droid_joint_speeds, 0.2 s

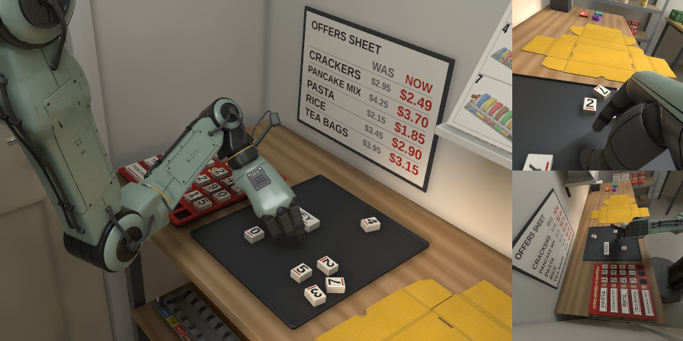R joints -40 7 98 -46 -108 123, 522 148 56, 41 -1 -91, 1 -100 1, 15, tips 20 32 148, 21 80 150, 8 52 90, -13 48 79. Torso joints 738. Camera 100 -685 775, 32 78 -53, 93 -36 2

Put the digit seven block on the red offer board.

[0.46, 0.10, -0.13, 0.00, -0.19, 0.23, 0.86, 0.000, 0.000, 0.000, 0.000, 0.000, 0.000, 0.000, 0.000, 0.000, 0.000, 0.000, 0.000, 0.000]
